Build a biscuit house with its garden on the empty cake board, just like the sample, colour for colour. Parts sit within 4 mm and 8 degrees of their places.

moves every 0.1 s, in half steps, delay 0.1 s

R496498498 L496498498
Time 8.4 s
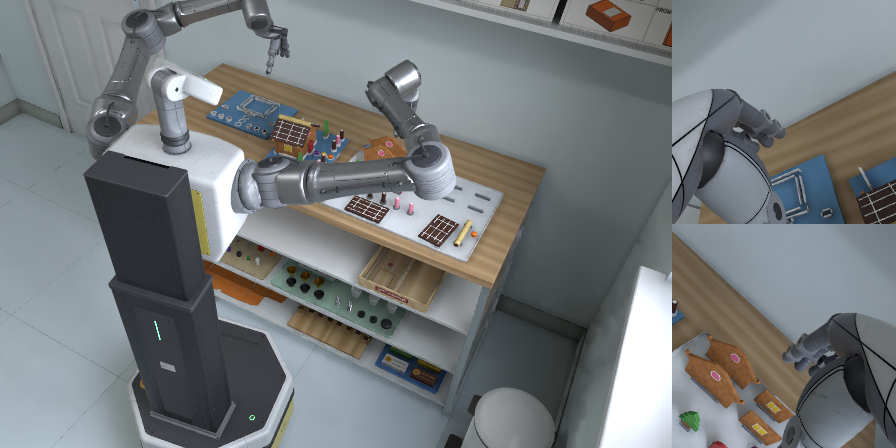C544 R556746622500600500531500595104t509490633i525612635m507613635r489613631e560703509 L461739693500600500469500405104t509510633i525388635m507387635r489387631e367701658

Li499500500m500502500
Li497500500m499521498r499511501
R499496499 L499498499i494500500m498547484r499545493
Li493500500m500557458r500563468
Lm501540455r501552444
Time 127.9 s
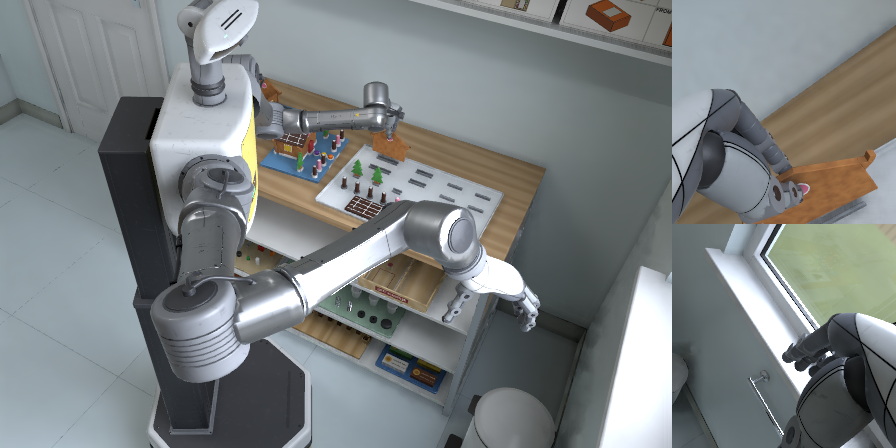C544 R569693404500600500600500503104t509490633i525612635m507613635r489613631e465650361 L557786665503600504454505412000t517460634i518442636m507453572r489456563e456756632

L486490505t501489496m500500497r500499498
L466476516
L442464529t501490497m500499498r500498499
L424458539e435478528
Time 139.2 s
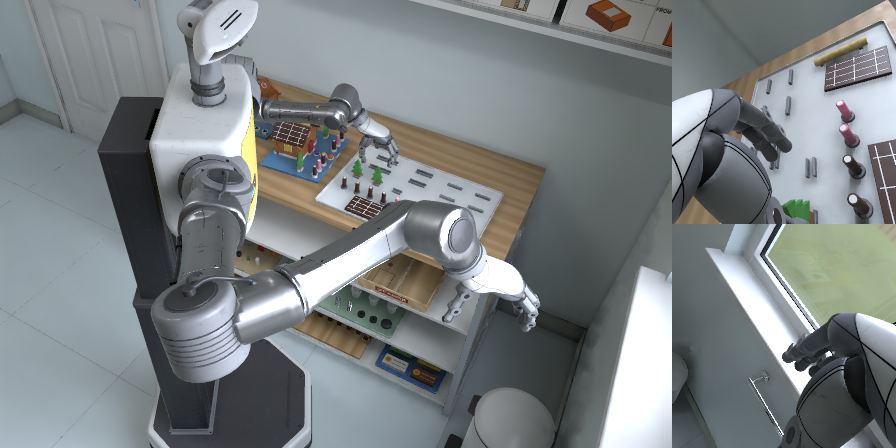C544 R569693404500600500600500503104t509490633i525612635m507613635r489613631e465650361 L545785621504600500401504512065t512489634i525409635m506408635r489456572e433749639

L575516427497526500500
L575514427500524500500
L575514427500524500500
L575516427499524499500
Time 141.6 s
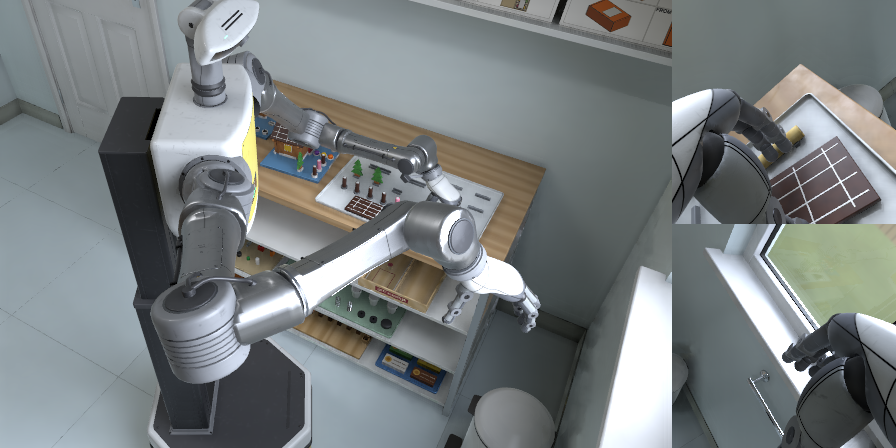C544 R569693403500600500600500503104t509490633i525612635m507613635r489613631e464650361 L591805578501600499420502560065t512489634i525409635m506408635r489456572e488754621

L499530501501500501500
L499530501
L500520503
L499510501
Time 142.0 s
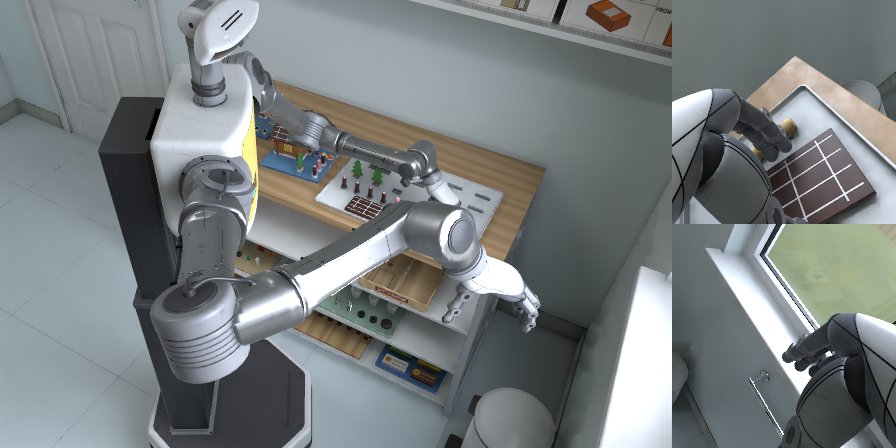C544 R569693403500600500600500503104t509490633i525612635m507613635r489613631e464650361 L591810578500600500420501560065t512489634i525409635m506408635r489456572e488755620

hold
hold
hold
Lt500498500m500502500
L496500501t501495500m500505500
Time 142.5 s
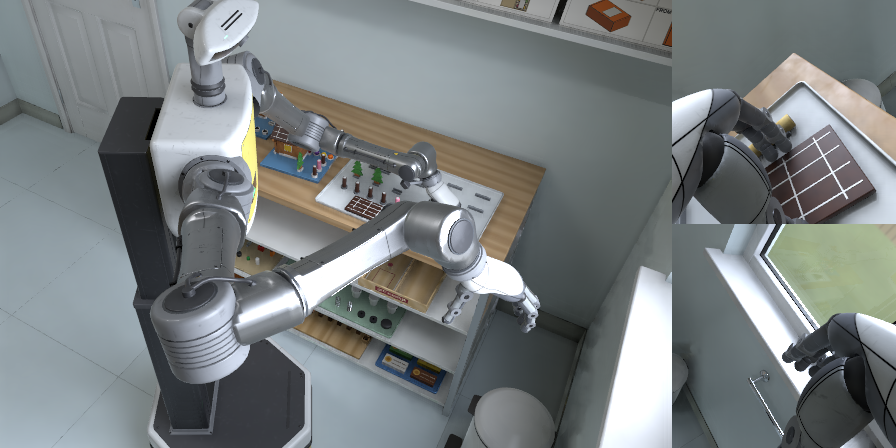C544 R569693403500600500600500503104t509490633i525612635m507613635r489613631e464650361 L591811578501600500420501560065t512490634i525409635m506408635r489456572e488755619

Lm500501500
Lt501495500m500499500
Lt501495500
hold
Lt501495500
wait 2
Lt501496500
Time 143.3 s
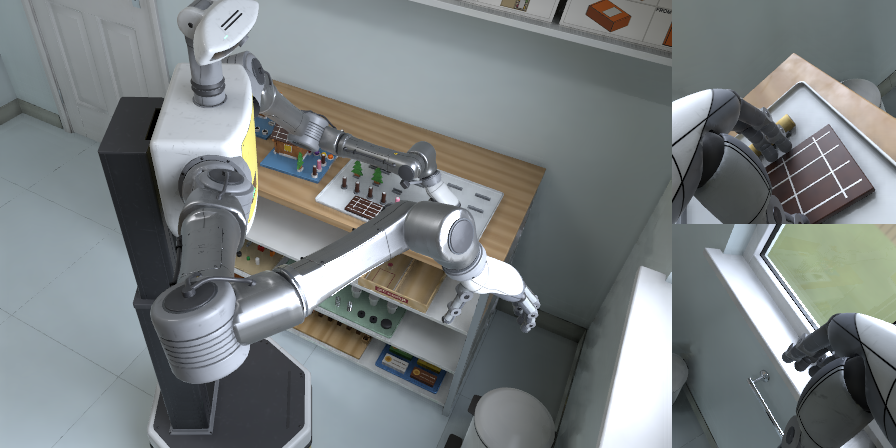C544 R569693403500600500600500503104t509490633i525612635m507613635r489613631e464650361 L591810578501600500420501560060t513485634i525408635m506408635r489456572e488755619

L499500501
hold
Lt500500501
Lt500493500i500504500m500504500r500500499
Lt501485498i500508500m500508499r500500497
Lt501480496i499510499m500510498
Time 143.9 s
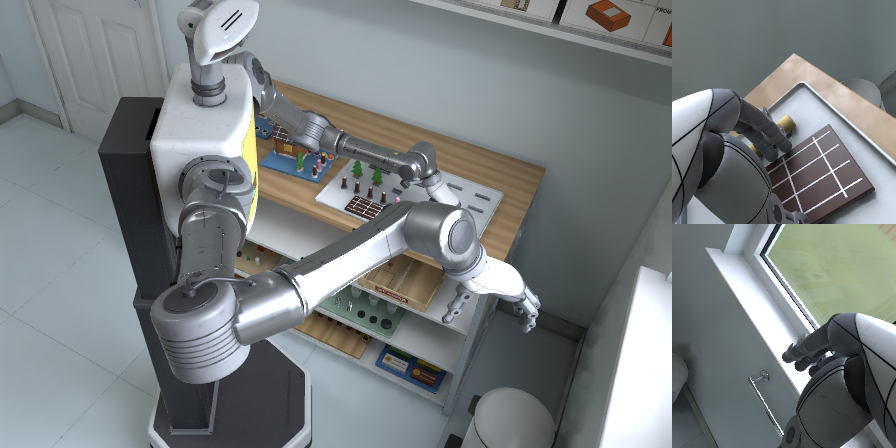C544 R569693403500600500600500503104t509490633i525612635m507613635r489613631e464650361 L591810578501600500420501560059t513484634i525409635m506409635r489456571e488755619

L497502500t501481496r500500497
Lt501481496r500500497
L497498500t501481497r500500497
L497494500t501481497r500500497
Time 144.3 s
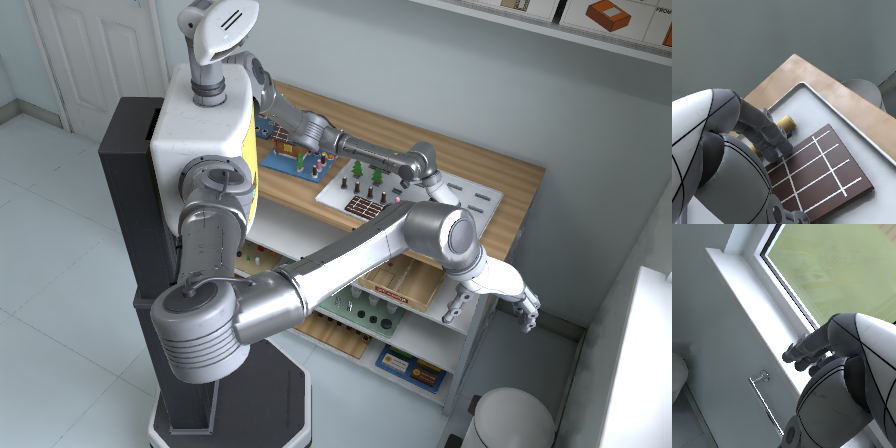C544 R569693403500600500600500503104t509490633i525612635m507613635r489613631e464650361 L591810578501600500420501560057t513483634i525412635m506409635r489456567e488755619

L499488501t501481497r500499497
L498480504t501481497r500499497
L501472510t501481497r500499497e504496502
L505470523t501481497e507490507
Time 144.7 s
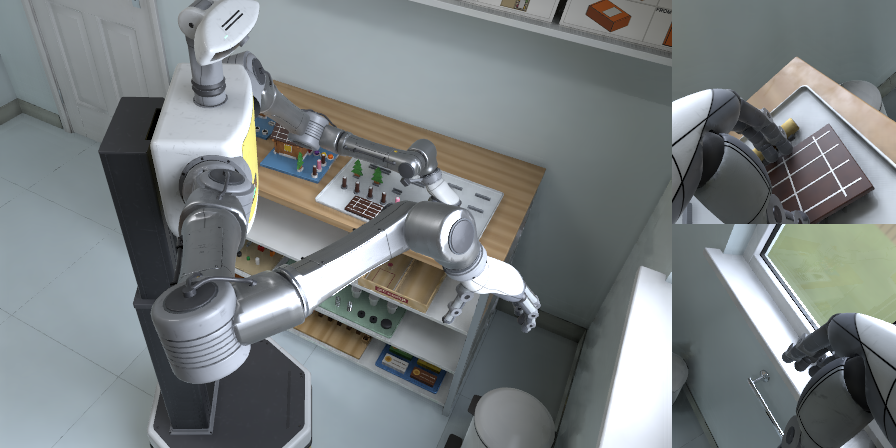C544 R569693403500600500600500503104t509490633i525612635m507613635r489613631e464650361 L591808578501600500420501560057t513483634i525412635m506409635r489455563e488755620

L515480551t501481497r500499498
L527492582t501481497
L531498597t501481497r500498499
L533498603t501481497
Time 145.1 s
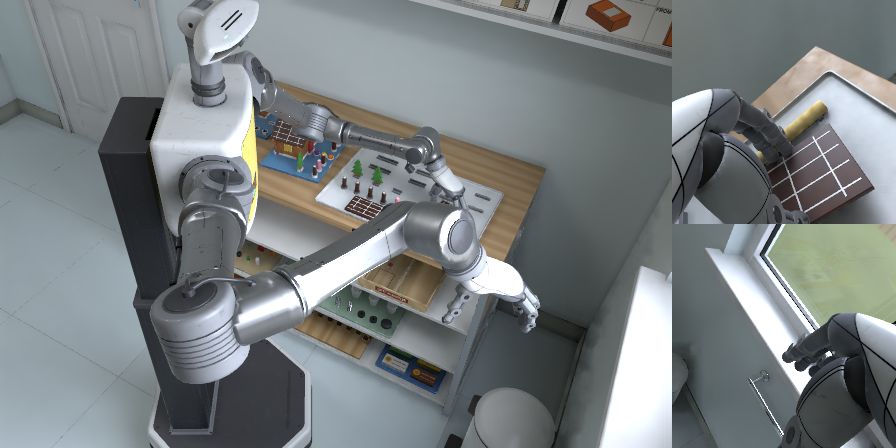C544 R569693403500600500600500503104t509490633i525612635m507613635r489613631e464650361 L596805591501600500420501560057t513483634i525412635m506409635r489454561e490751624

L533496603t501481497
L532496602t501481497
L528496594t501481497
L523498580t501481497
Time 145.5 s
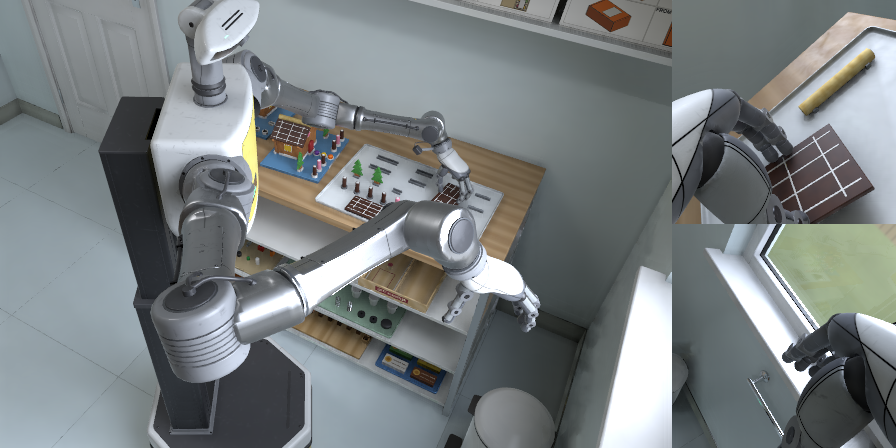C544 R569693404500600500600500503104t509490633i525612635m507613635r489613631e464650361 L603805613500600499420501560057t513483634i525412635m507409635r489453560e497742628

L515506551t501481497
L506512524t501481497
L500508508t501481497
Lt501481497
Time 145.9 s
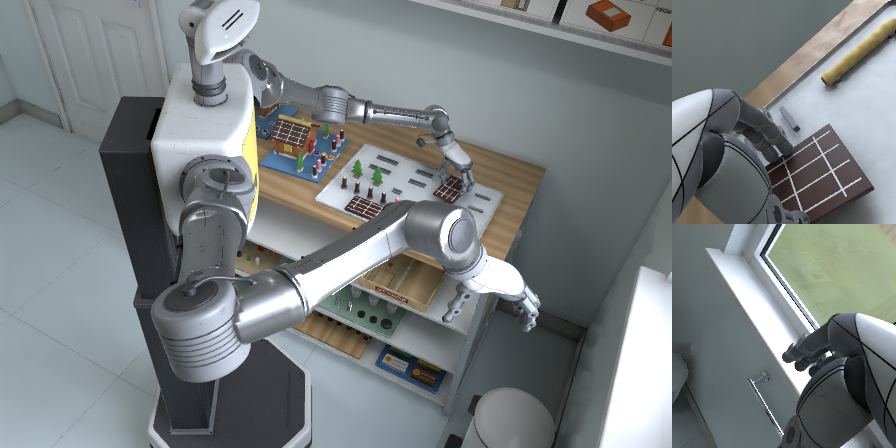C544 R569693404500600500600500503104t509490633i525612635m507613635r489613631e464650361 L606806623501600499420501560057t513483634i525412635m507409635r489453560e503737627

Lt501481497
Lt501481497
Lt501481497
Lt501481497
L499498499t501481497
L500498497t501481497
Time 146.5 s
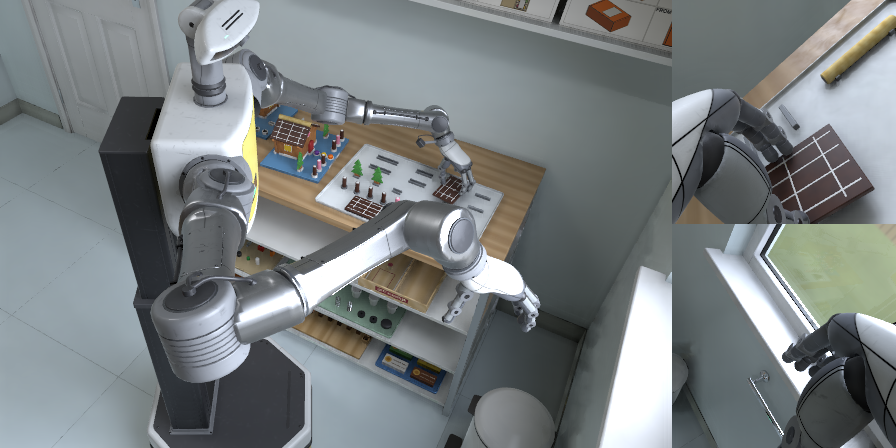C544 R569693404500600500600500503104t509490633i525612635m507613635r489613631e464650361 L606807623501600499420501560057t513483634i525412635m507409635r489453560e503738627

Lt501481497
Lt501481497
Lt501481497
Lt501481497
L497498503t501481497
L494500505499498499500t501481497
L494502505t501481497
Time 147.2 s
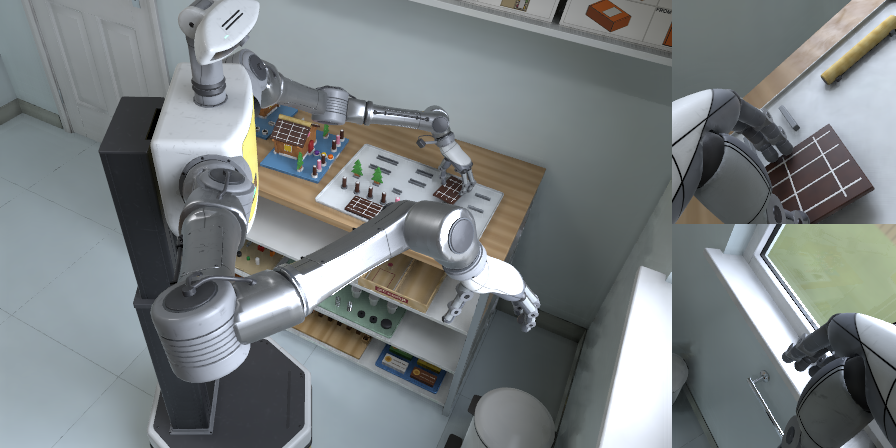C544 R569693404500600500600500503104t509490633i525612635m507613635r489613631e464650361 L607807623501600500420501560057t513483634i525412635m507409635r489453560e503738626

L494504503t501481497
L497502500t501481497
Lt501481497
Lt501481497
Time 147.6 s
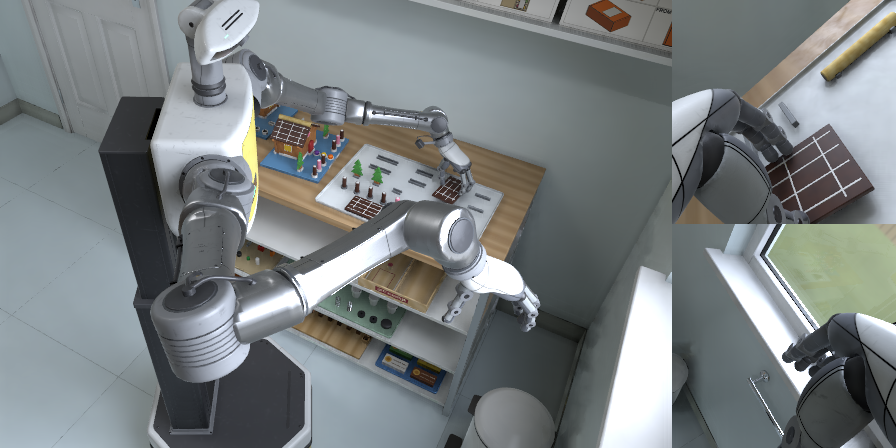C544 R569693404500600500600500503104t509490633i525612635m507613635r489613631e464650361 L606808624501600499419502559057t513483634i525412635m507409635r489453560e503738627

Lt501481497
Lt501481497
Lt501481497
Lt501481497
L496498501t501481497
Lt501481497
Lt501481497
Lt501481497
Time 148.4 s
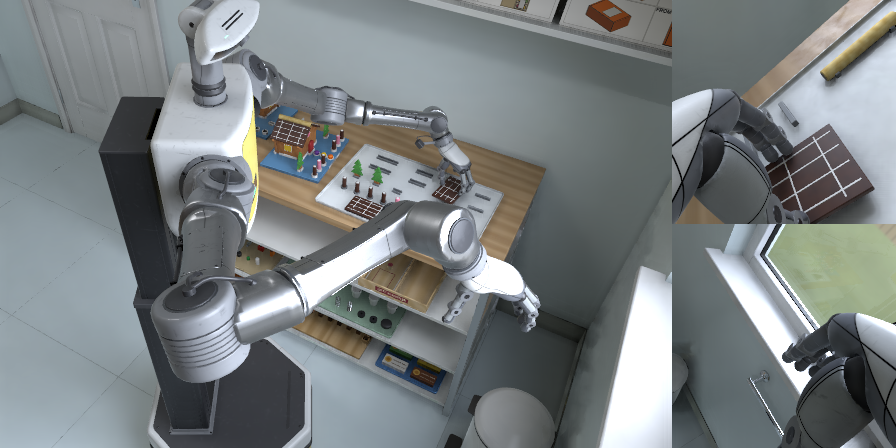C544 R569693404500600500600500503104t509490633i525612635m507613635r489613631e464650361 L606808624501600499419502559057t513483634i525412635m507409635r489453560e503738627

Lt501481497
Lt501481497i500507500
Lt500487498i500504500m500507499r500502502
Lt499499500i500499500m500502500r500503507
Lt499507500i500496500m500499500r500501508
Lt499508500i500495500m500498500r500502508
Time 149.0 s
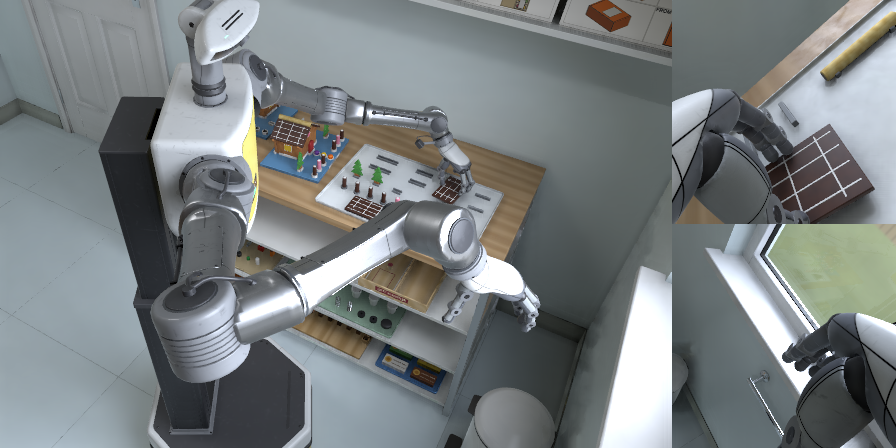C544 R569693404500600500600500503104t509490633i525612635m507613635r489613631e464650361 L606808624501600499419502559057t513484634i525412635m507409635r489456565e503738627

Lt499508500r500501505
Lt500503500i500499500
hold
L497496500
L497480500
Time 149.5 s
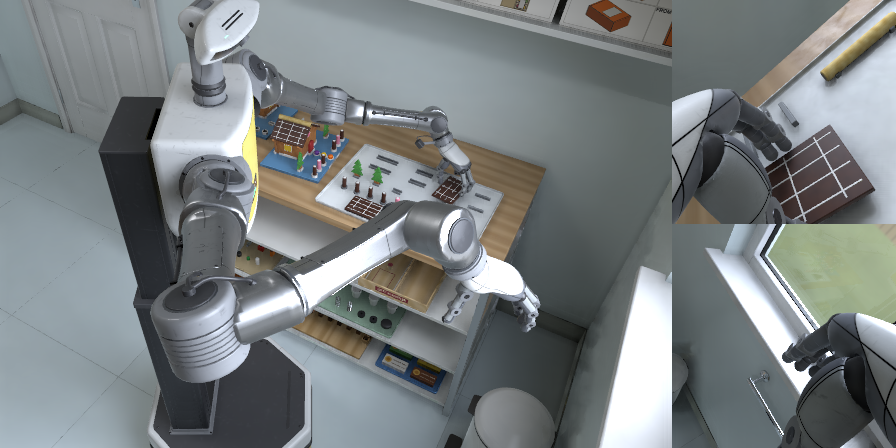C544 R569693404500600500600500503104t509490633i525612635m507613635r489613631e464650361 L606808624501600499419502559068t512491634i525407635m507407635r489457571e503738627

L497464500
L497454500
L499452501
L499468501
